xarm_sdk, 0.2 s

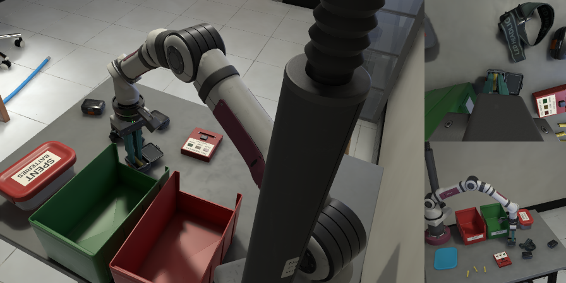R 475 173 25, 0 0 -100, 40 -91 0, 9. Camera -204 237 699, 68 -27 -68, -32 -95 5
arm.set_servo_cartesian([474.9, 173.1, 24.9, -179.8, 0.0, 23.8])
arm.set_gripper_position(92)

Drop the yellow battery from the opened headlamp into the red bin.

arm.set_servo_cartesian([475.2, 173.4, 21.9, -180.3, 1.5, 23.8])
arm.set_gripper_position(3)
